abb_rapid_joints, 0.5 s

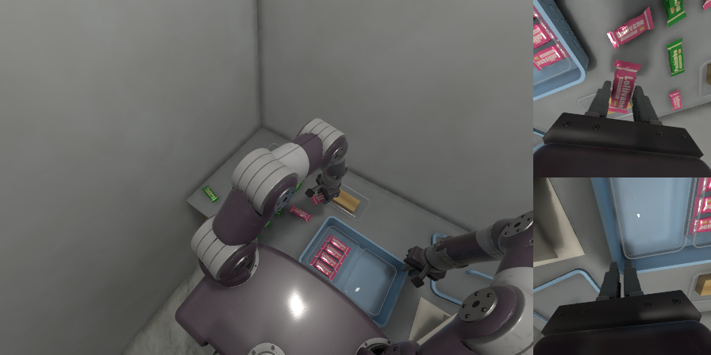R joints 11 41 37 89 0 12 -8, 414 -260 132, 0 0 -100, 5 100 0, 12. L joints -11 44 42 67 -4 20 -21, 502 111 133, 11 0 -99, 57 82 7, 39. Torso joints 822. Base. Camera 1 41 936, 45 33 -83, 58 -81 0
T_ROB_R: MoveAbsJ [11.4,41.0,37.4,89.2,-0.2,12.2,-8.2], vmax, fine, tool0;
T_ROB_R: g_MoveTo 12.1;
T_ROB_L: MoveAbsJ [-10.7,44.3,42.2,67.3,-3.8,19.9,-20.7], vmax, fine, tool0;
T_ROB_L: g_MoveTo 39.4;
Set_torso [821.6];
Set_base [0.0,0.0,0.0];

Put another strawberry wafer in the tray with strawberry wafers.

T_ROB_R: MoveAbsJ [11.4,41.0,37.4,89.2,-0.1,12.2,-8.3], vmax, fine, tool0;
T_ROB_L: MoveAbsJ [-30.1,26.7,67.1,65.5,-39.0,10.1,-6.5], vmax, fine, tool0;
T_ROB_L: g_MoveTo 37.5;
Set_base [-0.1,-0.1,0.0];
